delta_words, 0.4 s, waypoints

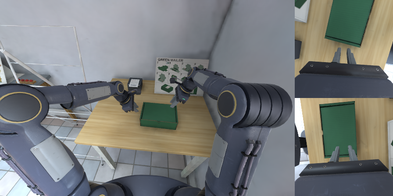R 156 484 461, -37 93 5, 11 0 99, 28. L -70 512 444, 38 90 23, 5 22 -97, 19. Base. Camera 1430, 0 69 73, 100 0 0

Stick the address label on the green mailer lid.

R right 0 L left 33 down 6 away 68 tipaway 26 cw 3 tipleft 11 open 5 B500500500
